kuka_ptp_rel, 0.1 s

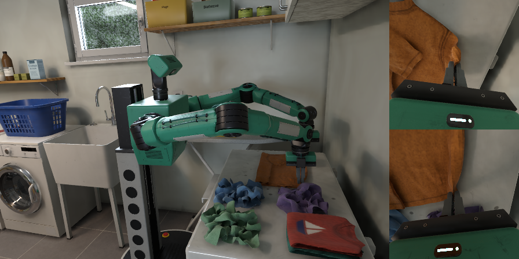R joints 106 23 -119 80 -73 69 -36, 689 -130 30, 4 0 -100, 100 -6 4, 3. L joints 102 18 -115 63 108 -75 -52, 749 134 46, 3 0 -100, 100 -6 3, 3. Torso joints 554. Base. Camera 531 -1210 551, -24 93 -26, 97 24 -6

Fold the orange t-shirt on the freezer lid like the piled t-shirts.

R: PTP_REL {A1 0.50, A2 0.36, A3 -0.25, A4 1.22, A5 -0.82, A6 -0.61, A7 1.13}
R: GRIP(0.2)
L: PTP_REL {A1 1.11, A2 1.24, A3 -0.02, A4 3.12, A5 -0.97, A6 0.70, A7 1.83}
L: GRIP(0.5)
